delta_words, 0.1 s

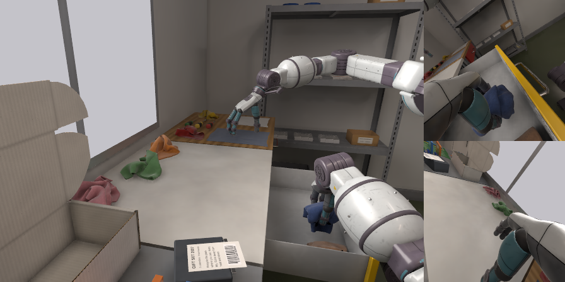R 154 331 1172, -1 100 0, -93 0 -36, 100, tips 21 -2 154, 30 118 155, 6 118 155. L 378 521 785, 0 100 0, -14 0 -99, 27, tips 22 -35 153, 30 -83 155, 6 -82 155. Base. Camera 1273, 0 31 95, 100 -1 0

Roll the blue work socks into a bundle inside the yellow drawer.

R right 0 close 1t500500500i500500500m500500500 L right 6 down 18 cw 1 close 1t500499500i500501500m500501500 B500500500
